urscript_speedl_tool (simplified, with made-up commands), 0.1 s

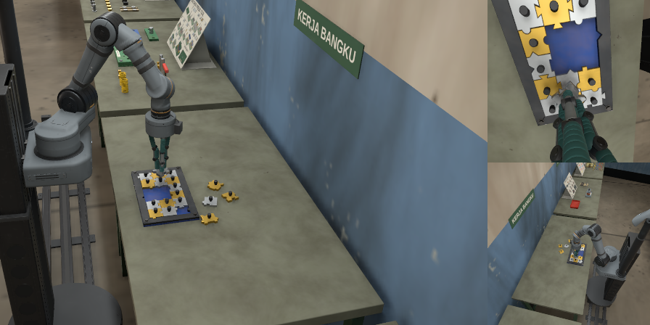R -224 1007 1611, -1 100 1, -66 0 -76, 12. Base. Camera 1074, 3 52 86, 100 -6 0

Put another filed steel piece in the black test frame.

speedl(in_tool([0.204, 0.091, 0.010, -0.02, -0.02, 1.31]), a=5)
rq_move(255)
set_base([0.000, 0.000, 0.00])
